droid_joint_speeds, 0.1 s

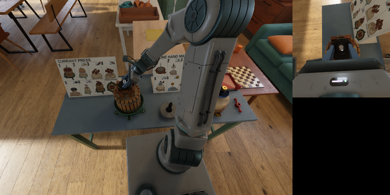R joints 16 23 28 124 52 37 61, 468 197 279, 5 64 -77, 100 -8 0, 46. Torso joints 540. Base. Head -8 57. Camera -7 140 819, 54 -8 -84, -15 -99 0

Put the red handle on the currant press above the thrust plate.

[0.02, -0.15, -0.03, -0.01, -0.06, 0.15, 0.11, 0.58, 0.000, 0.000, 0.000, 0.00, 0.00, 0.00]
